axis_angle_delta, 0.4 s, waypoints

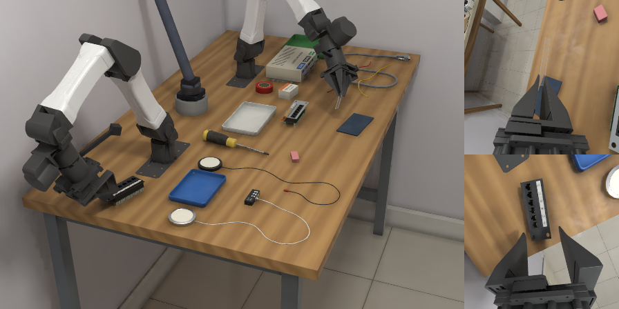R 44 -552 62, 14 38 -92, 96 -30 2, 62. L 455 29 115, 51 -59 -62, -80 -5 -60, 9. Camera 860 -1698 929, -34 80 -50, 92 39 -2

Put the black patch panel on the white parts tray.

right position: -1.0 -0.4 -2.9; rotation: -0.53 0.62 -0.59 2.2
left position: 0.0 0.0 0.0; gripper: 0.0
